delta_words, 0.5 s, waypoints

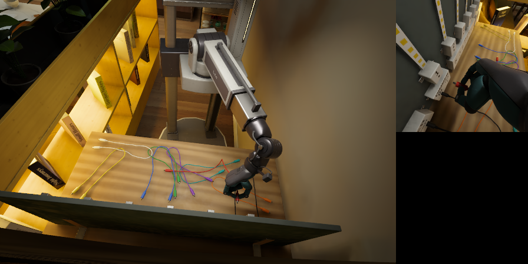R 215 723 226, 21 84 -50, -95 29 7, 0, tips 17 36 105, 19 56 104, 7 33 70, -8 29 64, -17 31 56. Base. Camera 899, 8 81 58, 100 -9 0

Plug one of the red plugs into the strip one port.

R left 9 down 19 near 27 tipaway 1 ccw 1 tipright 1t502511492i503487490m500500499r500500499l501500501 B500500500
